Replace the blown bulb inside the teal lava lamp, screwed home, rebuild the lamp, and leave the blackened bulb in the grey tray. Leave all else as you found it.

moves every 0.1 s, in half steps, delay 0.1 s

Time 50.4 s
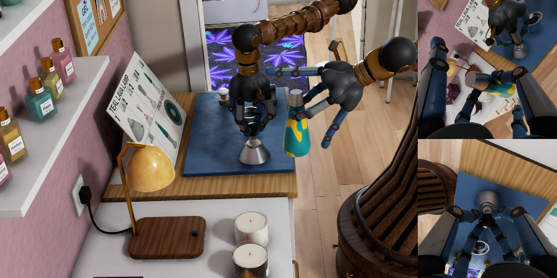C531 R513713614500600500411500545032t500474678i526501678m499526678r474500678e593643682 L542673563422557527533500594037t500526678i623500675m500470678r377500675e685657594

R502510503500402500500
R502510503500402500500
R501510504500402500500
R502510503500400500500i480498490m502480489
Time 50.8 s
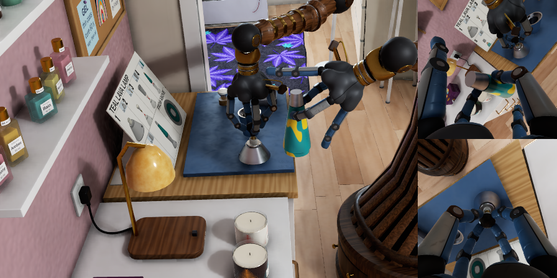C531 R513713614500600500404500473032t500474678i526501678m499525678r474500678e590643685 L542673563422557527533500594037t500526678i623500675m500470678r377500675e685657594

R502510503500398500500
R501510504499398498500
R502510503499398498500
R504510505500398500500
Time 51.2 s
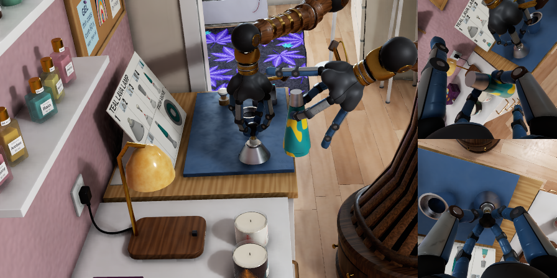C531 R513713614500600500458500409032t500473678i526500678m500525678r474500678e587642688 L542673563422557527533500594037t500526678i623500675m500470678r377500675e685657594

R504510505500398500500
R502510503500398500500
R501510504500396500500
R501510504500396500500
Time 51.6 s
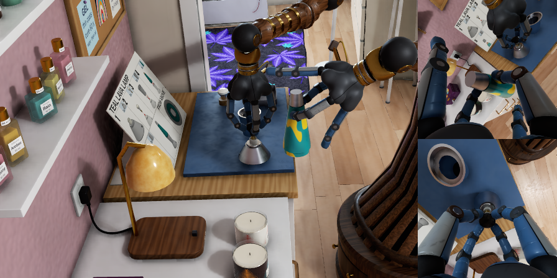C531 R513713614500600500525501403032t500474678i526500678m500525678r474500678e584642690 L542673563422557527533500594037t500526678i623500675m500470678r377500675e685657594

R501510504499398498500
R501510504499398498500
R501510504500398500500
R502510503500398500500i479497489m500479489
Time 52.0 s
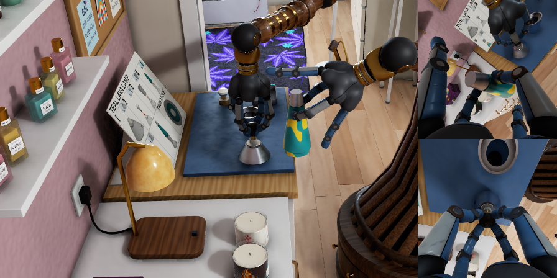C531 R513713614500600500586500449032t500474678i526501678m500526678r474501678e581641693 L542673563422557527533500594037t500526678i623500675m500470678r377500675e685657594

R502510503500398500500
R502510503499398498500
R501510504499398498500
R502510503500410500500 Lm501534479
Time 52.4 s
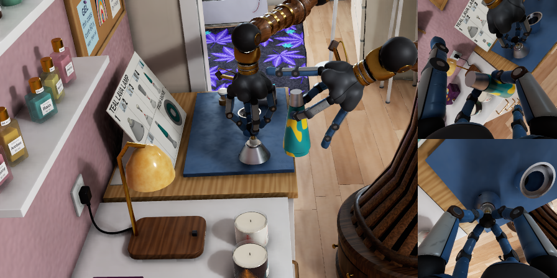C531 R513713614500600500597500524032t500474678i526501678m500526678r474500678e577639697 L542673563422557527533500594037t500526678i623500675m500470678r377500675e685657594

R502510503500430500500
R502506503500458500500
R502500503500484500500
R502492503
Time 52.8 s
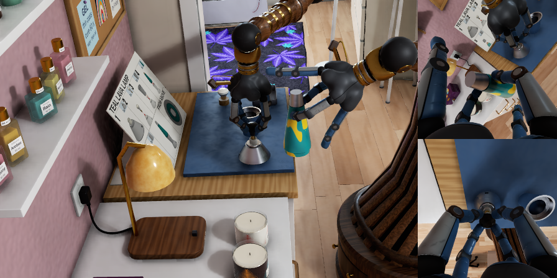C531 R513713614500600500578500563033t500474678i526500678m500526678r474500678e574638699 L541673563422557527533500594037t500526678i623500675m500470678r377500675e685657594

R502484503
R502476503
R502472503
R502476503
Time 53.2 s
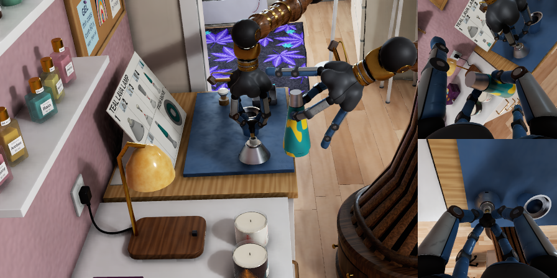C531 R513709614500600500578500563033t500474678i526500678m500526678r474500678e574638700 L541673563422557527533500594037t500526678i623500675m500470678r377500675e685657594

R502482503
R501488502
hold
hold
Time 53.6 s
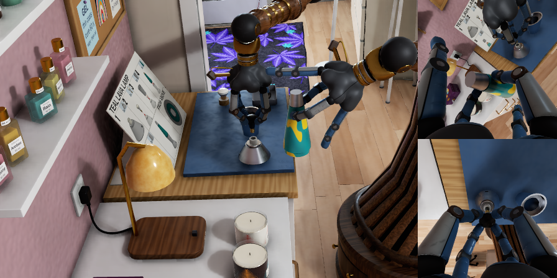C531 R513706614500600500578500563033t500474678i526500678m500526678r474500678e573637700 L541673563422557527533500594037t500526678i623500675m500470678r377500675e685657594

hold
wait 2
Rt500515492i480496489m501480489r521499489e507504490
Re515506484 Le498500494
Re515506484
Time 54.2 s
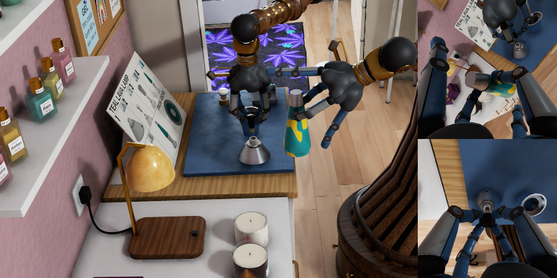C531 R513706615500600500578500563033t500473678i526500678m500526678r474500678e575639698 L541673563422557527533500594037t500526678i623500675m500470678r377500675e685657593

R504496505e513506488
R506490518500504503500e518514504
R509482536498512507500
R512472561497522510500
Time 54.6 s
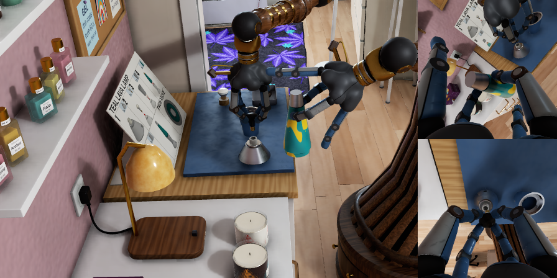C531 R514704618498600499580502559033t500473678i526500678m500526678r474500678e581642700 L541673562422557527533500594037t500526678i623500675m500470678r377500675e685657593

R518470579497528512500
R521478589495532514500
R523490595495532514500
R522498598495532514500
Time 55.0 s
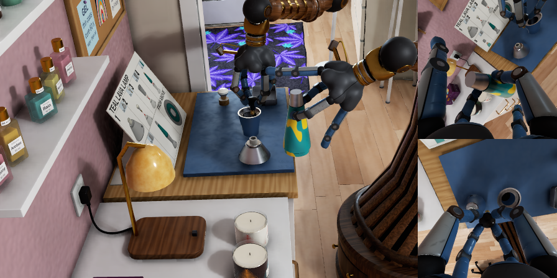C531 R516699634489599497590512542033t500473678i526499678m500526678r474500678e592650709 L542673563422557528533500594037t500526678i623500675m500470678r377500675e685657593

R519500597495532514500
R519500597493532515500
R521502596493532515500
R523506595492532513500 Lm503534479
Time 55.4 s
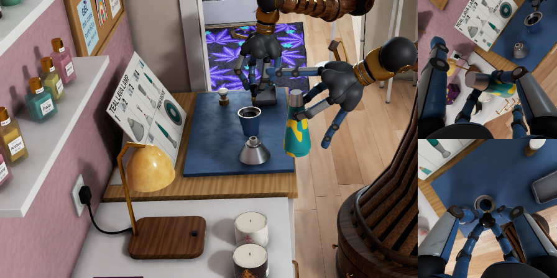C531 R521699658476597495596525515033t500473678i526499678m500526678r474500678e622660717 L541673563422557528533500594037t500526678i623500675m500470678r377500675e685657593

R520510595489532513500
R519514590488530514500i480497489m500480490r521498489
R520520587488530514500
R519528583488530514500
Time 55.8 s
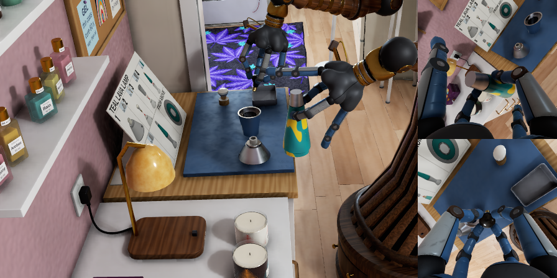C531 R524702677465593492593534490033t500473679i526499678m500525678r474500678e645661715 L542673563422557528533500594037t500526678i623500675m500470678r377500675e685657593

R516532580488530514500
R517538577485530513500e577488493
R517542574483530515500e569488509
R516546573483530515500e563488521
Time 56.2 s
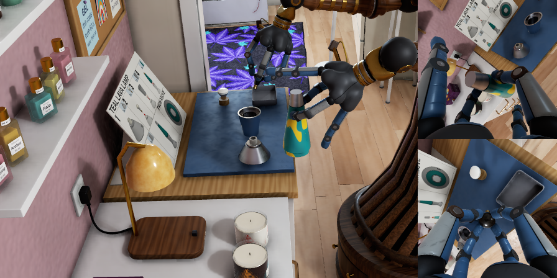C531 R527710694454588490585540465033t500473679i526499678m500525678r474500678e662659714 L542673563422557528533500594037t500526678i623500675m500470678r377500675e685657593

R516544573482528513500e553488515
R515540564484524512500e543488515
R513532552487520509500e534490512
R509522536490514507500
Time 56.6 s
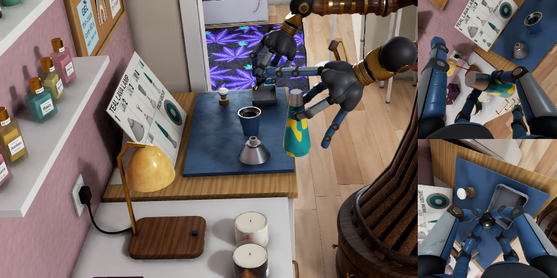C531 R529718706446584489574541447033t500473679i526499678m500525678r474500678e670657717 L542673563422557527533500594037t500526678i623500675m500470678r377500675e685657593

R507512522494508505500
R503504510
hold
hold
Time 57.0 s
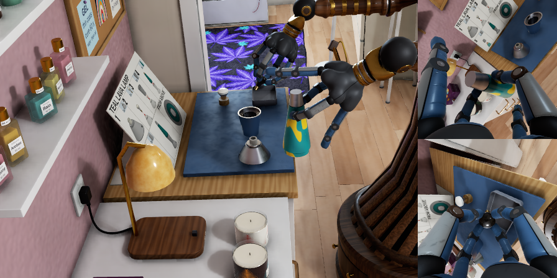C531 R530721710444582489570541442033t500473679i526499678m500525678r474500678e673656718 L541673563422557527533500594037t500526678i623500675m500470678r377500675e685657593

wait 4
R503500500
hold
hold
R501500502
R503504500
R504508502t500516492m500481491r520498490
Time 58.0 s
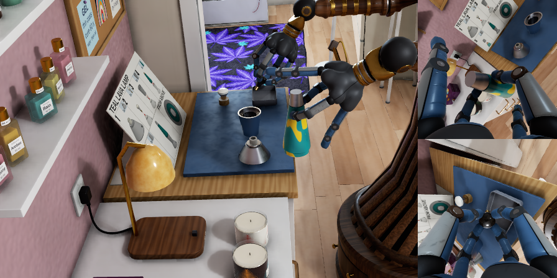C531 R530721710444582489570541442033t500473679i526499678m500525678r474500678e673656718 L541673563422557527533500594037t500526678i623500675m500470678r377500675e685657593

R507516502
R508524501
R508524501
R508520501
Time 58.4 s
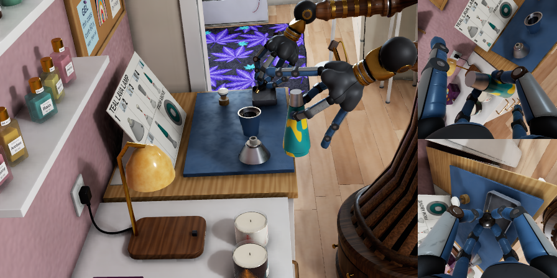C531 R531725710444582489570541442033t500473679i526500678m500525678r474500678e674655718 L541673563422557527533500594037t500526678i623500675m500470678r377500675e685657593

R507516502
R504508502
hold
R503500500
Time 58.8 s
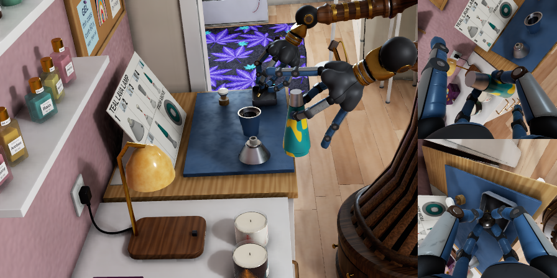C531 R532728710444582489570541442033t500473679i526500678m500525678r474500678e675655718 L541673563422557527533500594037t500526678i623500675m500470678r377500675e685657593

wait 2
R501500502t500513494i485497493m500486493r516498493
R500502503t500504498i495499498m500495498r506499498
Rt500499500i501500500m500501500r499500500
R501500502t500499500i501500500m500501500
R504496502t500499500i502500500m500502500r498500500
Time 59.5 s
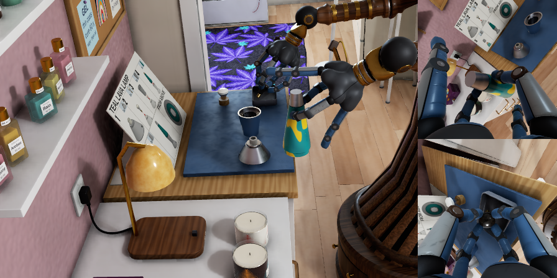C531 R532728710444582489570541442035t500472679i527500678m500526678r473499679e674655718 L542673563422557527533500594037t500526678i623500675m500470678r377500675e685657593

R507490502t500498500i502500500m500502500r498500500 Lm501534479
R510484503t500495499i506500499m500507499r494500499
R510480503t500489500i511500500m500512500r489500500
R510480503r489500500
